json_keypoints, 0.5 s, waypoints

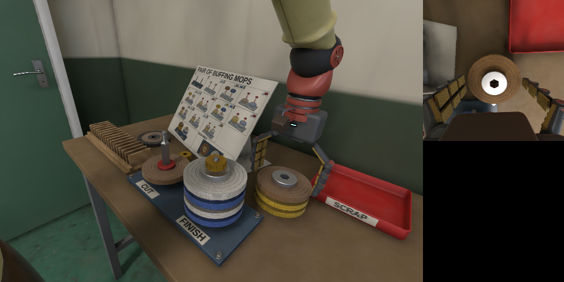R 508 -409 58, 0 1 -100, -48 -88 -1, 132. Base. Camera 87 -328 344, 87 21 -44, 25 -97 4
{"arm": {"points": [507.8, -409.7, 178.0, 544.0, -342.2, 58.5, 471.6, -475.3, 57.4]}, "base": [0.0, 0.0, 0.000]}

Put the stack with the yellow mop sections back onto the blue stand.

{"arm": {"points": [507.5, -409.0, 125.2, 544.0, -341.8, 5.6, 471.6, -474.9, 4.7]}}
